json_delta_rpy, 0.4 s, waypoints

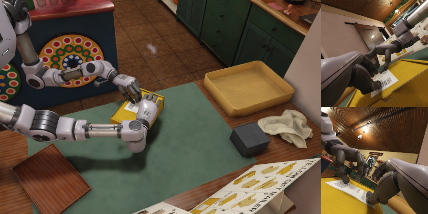R 593 138 108, 2 82 -57, 15 56 81, 44, tips 17 20 123, 23 79 125, 5 79 126, -14 79 121, -35 80 110. L 532 165 95, 56 -34 -75, -70 28 -66, 18, tips 16 -32 124, 22 -65 125, 5 -65 125, -11 -40 66, -27 -38 59. Base. Camera 716 -616 888, -6 69 -72, 99 13 5

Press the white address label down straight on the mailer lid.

{"right": {"position": {"x": -5.4, "y": -1.4, "z": -10.1}, "rotation": {"roll": 0.7, "pitch": 0.4, "yaw": -0.1}, "grip": 0.65, "thumb": {"thumb_x": -1.7, "thumb_y": -18.0, "thumb_z": -0.8}, "index": {"index_x": -0.1, "index_y": 0.2, "index_z": 0.0}, "middle": {"middle_x": 0.0, "middle_y": 0.2, "middle_z": 0.0}, "ring": {"ring_x": 0.2, "ring_y": 0.2, "ring_z": 0.0}, "little": {"little_x": 0.1, "little_y": 0.4, "little_z": 0.1}}, "left": {"position": {"x": -2.8, "y": -0.4, "z": -6.8}, "rotation": {"roll": 0.1, "pitch": 0.2, "yaw": 0.0}, "grip": 0.26, "thumb": {"thumb_x": -0.8, "thumb_y": 6.2, "thumb_z": 1.1}, "index": {"index_x": 0.5, "index_y": -0.6, "index_z": 0.6}, "middle": {"middle_x": 0.0, "middle_y": -0.1, "middle_z": 0.1}, "ring": {"ring_x": -0.2, "ring_y": 0.0, "ring_z": 0.1}, "little": {"little_x": -0.1, "little_y": 0.0, "little_z": 0.1}}, "base": {"forward": 0.1, "left": 0.3, "turn_left": 0.0}}
